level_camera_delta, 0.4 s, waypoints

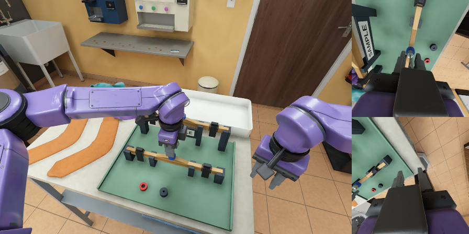R 234 427 215, 0 100 0, 77 0 -63, 39. L -14 472 336, 0 100 0, -26 0 -96, 26. Base. Camera 606, 0 69 72, 100 0 0

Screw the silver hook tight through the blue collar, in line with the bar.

R500499500500501500500 L500500500500501500474 B500500500
